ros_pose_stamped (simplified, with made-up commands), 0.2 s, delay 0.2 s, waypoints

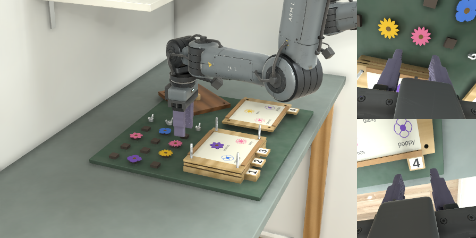R 168 -262 93, 0 0 -100, 0 -100 0, 44. L 381 67 74, 0 0 -100, 6 -100 0, 47. Base. Camera -207 1351 737, 39 -83 -41, -91 -42 -1
right_pose: {position: {x: 0.1677, y: -0.2616, z: 0.0930}, orientation: {x: -1.000, y: -0.001, z: -0.002, w: 0.001}}
right_gripper: {position: 0.0444}
left_pose: {position: {x: 0.3807, y: 0.0665, z: 0.0745}, orientation: {x: -1.000, y: -0.031, z: 0.001, w: 0.001}}
left_gripper: {position: 0.0465}
base: {forward: 0.0000, left: 0.0000, turn_left: 0.000}

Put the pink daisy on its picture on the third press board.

right_pose: {position: {x: 0.1676, y: -0.2615, z: 0.0930}, orientation: {x: -1.000, y: -0.004, z: 0.003, w: 0.001}}
left_pose: {position: {x: 0.4053, y: 0.0644, z: 0.0676}, orientation: {x: -1.000, y: -0.029, z: -0.001, w: 0.001}}
base: {forward: -0.0001, left: 0.0000, turn_left: 0.000}
